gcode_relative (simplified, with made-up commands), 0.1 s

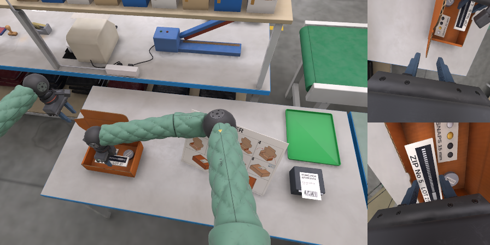R 692 144 90, -3 1 -100, 94 -35 -4, 49. L 873 282 242, -10 -20 -97, -93 35 2, 41. Base. Camera 177 -178 1125, 53 -4 -85, -18 -98 -6

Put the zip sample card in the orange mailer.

T1 G91 G1 X0.4 Y-0.1 Z-16.0 A0.0 B0.0 C0.0 S43.3
T2 G91 G1 X0.4 Y0.1 Z-0.3
